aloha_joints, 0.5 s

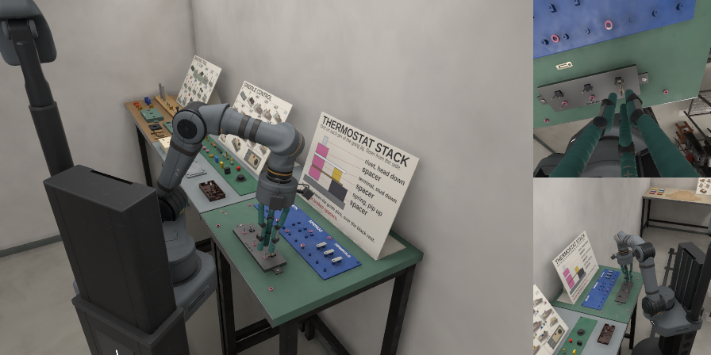R joints -44 120 18 87 -39 100 78, 210 -206 57, -17 10 -98, -6 -99 -9, 19. Torso joints 585. Base. Camera -506 -617 713, 76 43 -48, 49 -87 -1
[-0.775, 2.100, 0.315, 1.522, -0.674, 1.738, 1.357, 0.15, 0.585, 0.000, 0.000, 0.000]

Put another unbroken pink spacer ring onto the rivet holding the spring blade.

[-0.755, 2.203, 0.174, 1.675, -0.459, 1.543, 1.291, 0.15, 0.584, 0.000, 0.000, 0.000]
